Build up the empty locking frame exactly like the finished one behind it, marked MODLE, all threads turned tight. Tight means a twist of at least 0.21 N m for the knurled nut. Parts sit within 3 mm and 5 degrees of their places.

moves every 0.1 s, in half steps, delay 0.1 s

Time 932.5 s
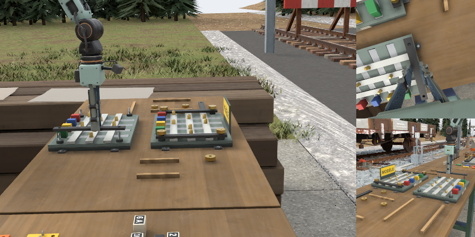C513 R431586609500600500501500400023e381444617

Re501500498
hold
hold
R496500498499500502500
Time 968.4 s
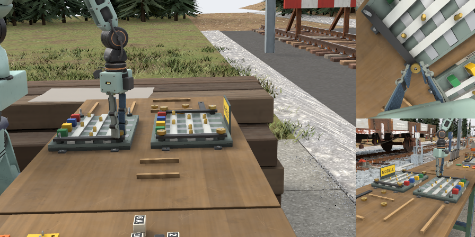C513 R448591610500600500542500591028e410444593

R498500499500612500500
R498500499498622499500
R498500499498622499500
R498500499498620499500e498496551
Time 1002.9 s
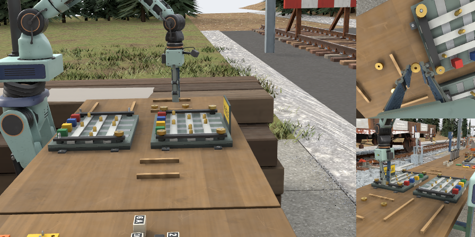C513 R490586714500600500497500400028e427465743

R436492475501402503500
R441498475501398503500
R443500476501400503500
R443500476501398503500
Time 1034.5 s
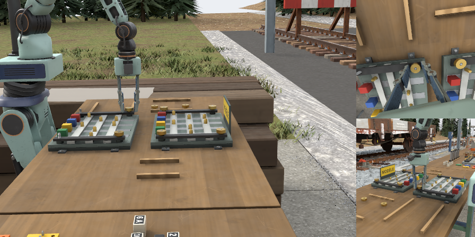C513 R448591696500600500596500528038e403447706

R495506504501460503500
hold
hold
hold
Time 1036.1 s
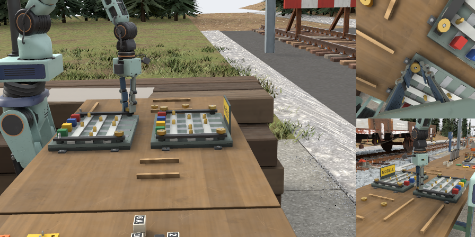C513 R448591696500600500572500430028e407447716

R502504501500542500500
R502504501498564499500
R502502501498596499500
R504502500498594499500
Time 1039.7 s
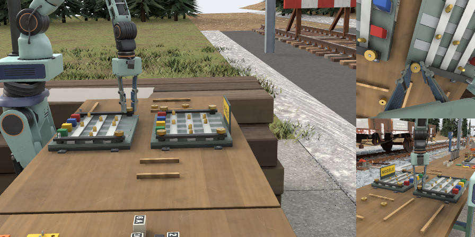C513 R447592696500600500416501446028e414449733

R501498498498554499500
R502498496498554499500
R502498496498552499500
R502498496498554499500
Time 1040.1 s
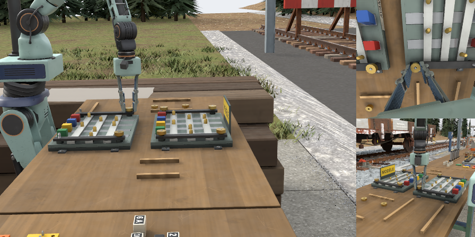C513 R447592696500600501402500480028e416451736

R502498496498554499500
R502498496498554499500
R502498496498554499500e508510527
R500498496496554498500
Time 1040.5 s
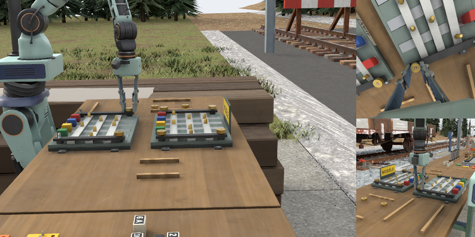C513 R448592696500600501402500519028e418453740

R499496497496554498500
R499496497498552499500
R501496498499540497500
R501496498499526497500
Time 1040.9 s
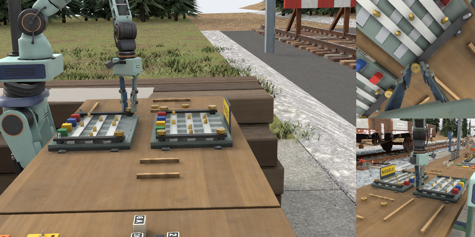C513 R447592696500600500417500555028e419455745

R503498499498520499500
R500500500500496500500
hold
hold
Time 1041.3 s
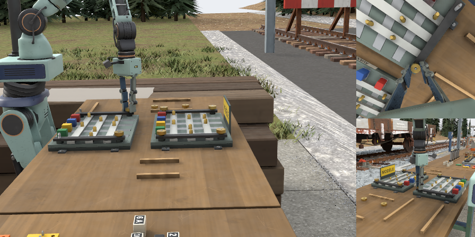C513 R447592696500600500423500564028e420455746

hold
hold
R500500500500522500500
R502500501500542500500
R502500501500536500500
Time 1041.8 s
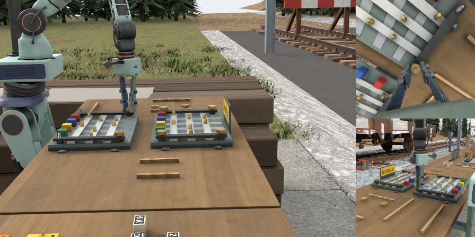C513 R447592696500600500425500566028e420455746

hold
hold
R500500500500504500510
R500500500500504500509
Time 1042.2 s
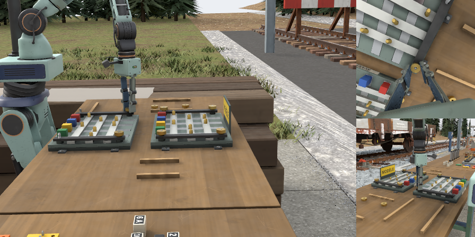C513 R447592696500600500436500576028e420456748

hold
hold
R498496499
R500480500
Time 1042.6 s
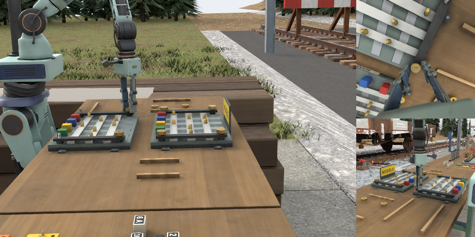C513 R447592696500600500437500577037e421457748

R503464504500498500507
R512462516500490500500
R528470529500480500500
R556480553500456500500
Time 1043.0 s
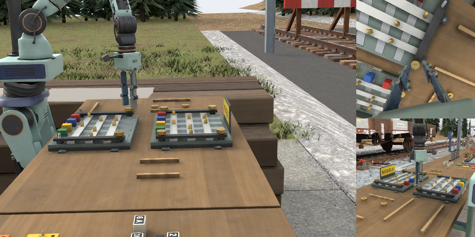C513 R448586697500600500435500576044e417453750

R572490573499434502500
R582498583499414502500
R582502583499404502500
R582502580502398501500
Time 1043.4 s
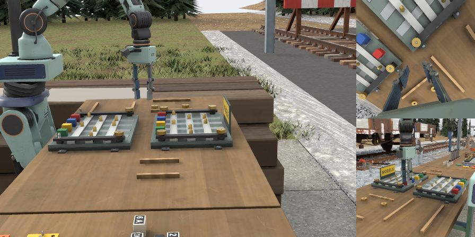C513 R462583711500600500408500539044e416453756

R580500579502396501500e513518509
R579500577500398500500e518522509
R577502580500400500500e520526506
R582504583502404501500e523534503
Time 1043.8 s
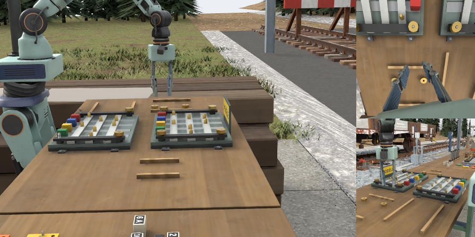C513 R480583729499600499407499463044e419458758

R580508579502414501500e529542504
R569514569503432499500e528544506
R555522554501454498500e526544507
R532528533501476498500
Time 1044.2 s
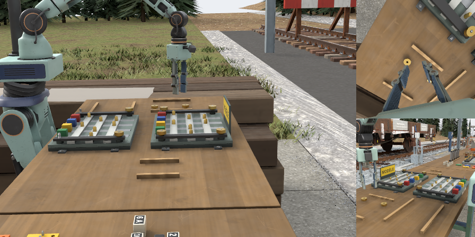C513 R497585745499600500447499415044e425466760

R515526515501490498500
R505516503
hold
hold
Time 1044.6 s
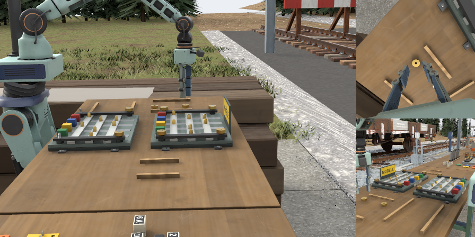C513 R501590750500600500458500409044e429472760

hold
R498514499
R498532499
R496544498500502500500
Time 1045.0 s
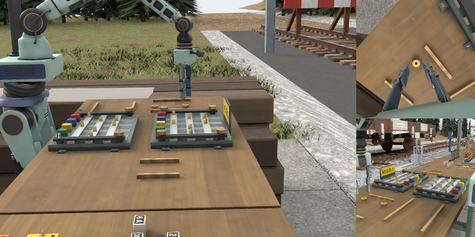C513 R501590750500600500457500410044e429473760

R499542497
R499532497
R501522498
hold
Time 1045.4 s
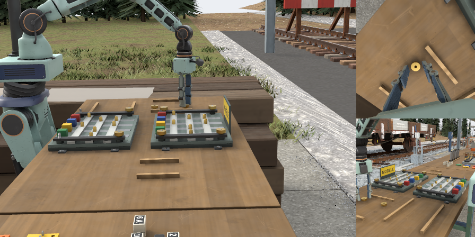C513 R501599750500600500456500410044e431477760

hold
R498500499500500500475
hold
hold
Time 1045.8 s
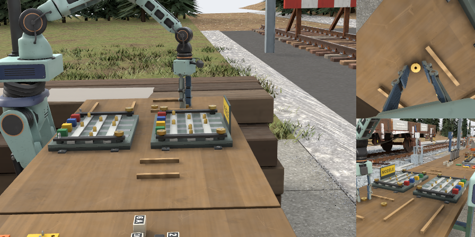C513 R501600750500600500456500410044e431478760

hold
hold
hold
hold
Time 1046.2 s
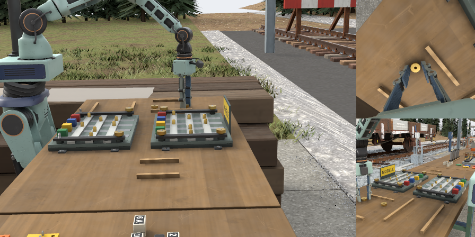C513 R501600749500600500456500410033e431478760

hold
hold
hold
R500480500
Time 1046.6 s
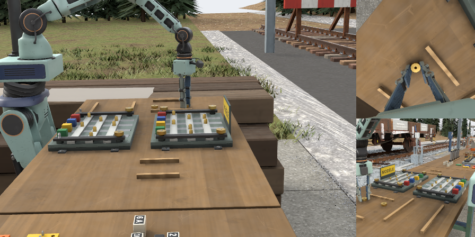C513 R501600749500600500456500410029e431478760

R500458500
R500438500
R500432500
R501444503
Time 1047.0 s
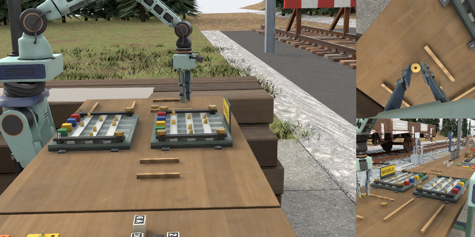C513 R501593749500600500456500410029e429473760

R499464502
R500484500
hold
R500500500
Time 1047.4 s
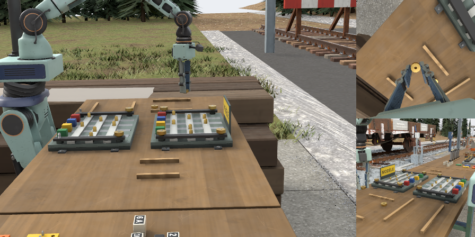C513 R501584750500600500457500410029e426468760

hold
B499500500
B492499500
B478497500
B463495500
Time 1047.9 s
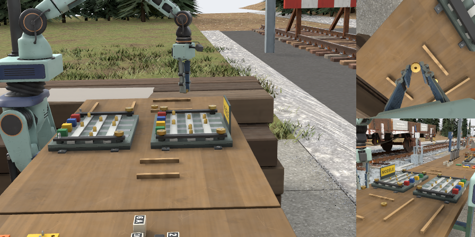C513 R500584749500600500457500410029e425469760

B452494500
B444494500
B443494500
B446494500
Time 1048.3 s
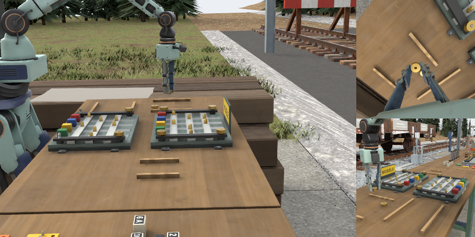C513 R481584747500600500457500410029e406469757

B454494500
B465495500
B481497500
hold
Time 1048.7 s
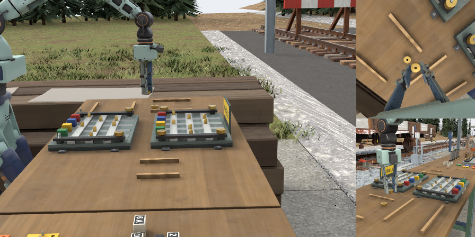C513 R460584744500600500457500410029e386468754

hold
hold
hold
hold
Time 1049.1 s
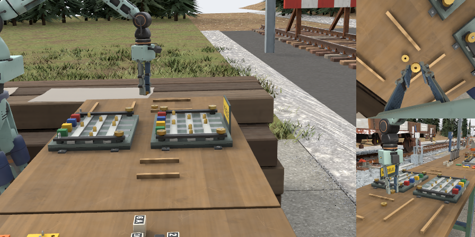C513 R459584744500600500457500410029e385469754

hold
R484500487500488500500
R466500470500470500500
R444498452502444501500
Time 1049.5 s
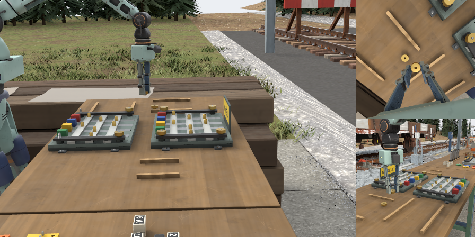C513 R458584743500600500460500408029e384467753

R430498440501420503500
R425500437501404503500
R428500440501398503500
R430500444499396502500
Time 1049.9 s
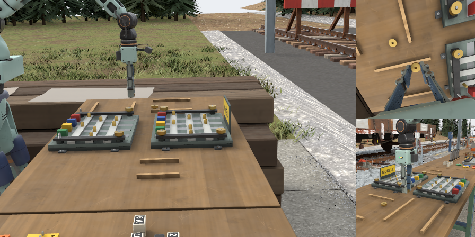C513 R444584731501600500514500401029e379457742

R434500446499394502500
R437500448501394503500
R437502448500392504500
R435500447501394503500
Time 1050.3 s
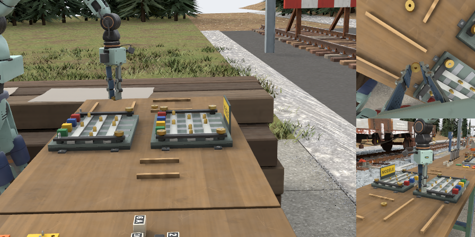C513 R430584719501600500580500441029e372449728

R432500445501394503500
R428500443501396503500
R426500440501398503500
R430500444502414501500e457484449
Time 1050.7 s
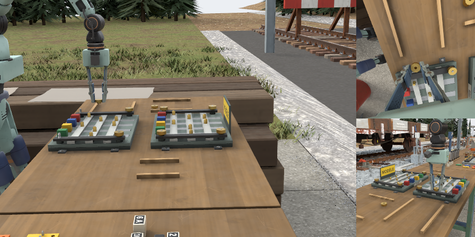C513 R415584707500600500599500516029e363444714

R438500451502432501500
R454504464499454502500
R475504480499478502500
R490504493500490500500
